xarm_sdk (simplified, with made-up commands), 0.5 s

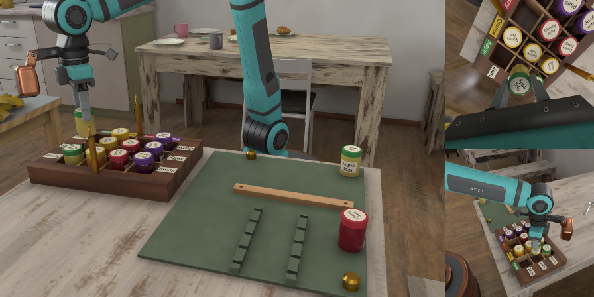R 701 -238 139, 0 1 -100, 52 86 0, 42. Camera 1388 471 467, -82 -40 -42, -44 90 -1
arm.set_servo_cartesian([701.2, -237.7, 139.1, 179.8, -0.3, 148.9])
arm.set_gripper_position(326)

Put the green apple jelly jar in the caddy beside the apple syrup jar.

arm.set_servo_cartesian([701.2, -243.1, 111.2, 180.0, 0.1, 148.8])
arm.set_gripper_position(304)
